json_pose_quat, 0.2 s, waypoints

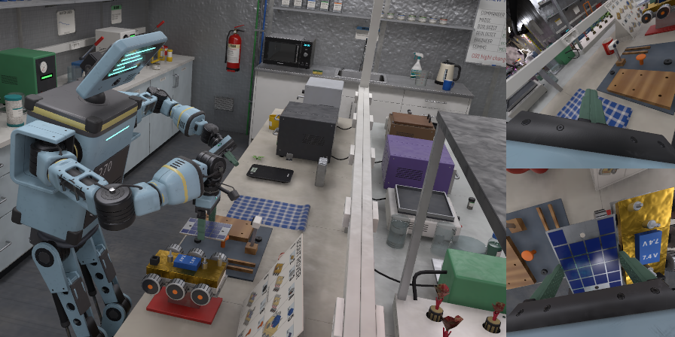R 493 -173 205, 0 -1 -100, -1 -100 1, 99. L 447 386 212, 73 -61 -31, -63 -43 -64, 0. Base. Camera 846 -1487 953, -16 92 -37, 98 20 9
{"right": {"position": [0.493, -0.173, 0.205], "rotation": [0.005, 1.000, -0.004, 0.002], "gripper": 0.099}, "left": {"position": [0.447, 0.386, 0.212], "rotation": [0.014, -0.611, 0.532, -0.586], "gripper": 0.000}, "base": [0.000, 0.000, 0.000]}

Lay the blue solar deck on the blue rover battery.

{"right": {"position": [0.482, -0.225, 0.217], "rotation": [0.003, 1.000, -0.004, -0.002], "gripper": 0.088}, "left": {"position": [0.447, 0.386, 0.211], "rotation": [0.014, -0.611, 0.532, -0.585]}}
